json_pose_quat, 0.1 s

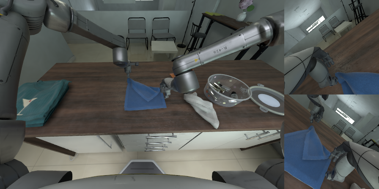R 533 -137 934, 7 4 -100, 99 12 8, 42, tips 14 22 134, 25 80 136, 6 80 135, -11 80 131. L 728 101 939, 8 0 -100, -100 -3 -8, 42, tips 14 -22 134, 25 -80 135, 6 -80 135, -11 -80 131. Base. Head 0 49. Camera 134 -1 1379, 66 0 -75, 0 -100 0
{"right": {"position": [0.533, -0.137, 0.934], "rotation": [0.016, 0.662, 0.748, 0.038], "gripper": 0.042, "thumb": [0.014, 0.022, 0.134], "index": [0.025, 0.080, 0.136], "middle": [0.006, 0.080, 0.135], "ring": [-0.011, 0.080, 0.131]}, "left": {"position": [0.728, 0.101, 0.939], "rotation": [0.030, -0.718, 0.695, -0.029], "gripper": 0.042, "thumb": [0.014, -0.022, 0.134], "index": [0.025, -0.080, 0.135], "middle": [0.006, -0.080, 0.135], "ring": [-0.011, -0.080, 0.131]}, "base": [0.000, 0.000, 0.000], "head": [0.001, 0.849]}

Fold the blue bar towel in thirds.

{"right": {"position": [0.520, -0.138, 0.929], "rotation": [0.015, 0.662, 0.748, 0.037], "thumb": [0.014, 0.021, 0.134]}, "left": {"position": [0.728, 0.101, 0.948], "rotation": [0.029, -0.717, 0.696, -0.028], "ring": [-0.011, -0.080, 0.132]}, "head": [0.002, 0.849]}
